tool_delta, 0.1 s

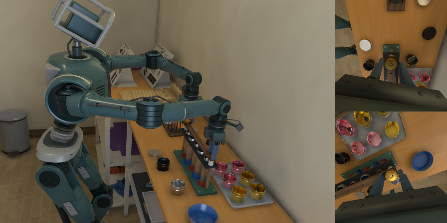R 237 636 1028, 1 100 0, 8 0 -100, 39. L 155 635 1315, -1 100 1, 100 1 5, 39. Base. Camera 830, 4 41 91, 100 -9 0

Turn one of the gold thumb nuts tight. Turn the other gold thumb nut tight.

R500501500500500496500 L500500500500500496500 B500500500
